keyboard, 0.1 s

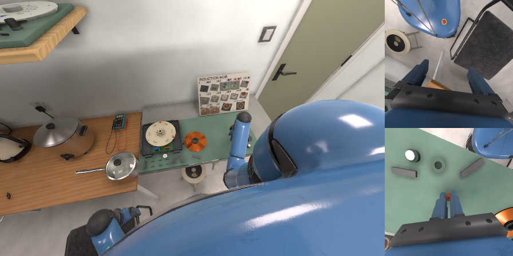R 278 761 437, 1 100 0, -76 0 -65, 13. L -308 759 -14, 0 100 0, -79 0 -62, 94. Base. Camera 1620, 0 82 57, 100 0 0

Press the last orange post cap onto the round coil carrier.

R> a24 r4 x13
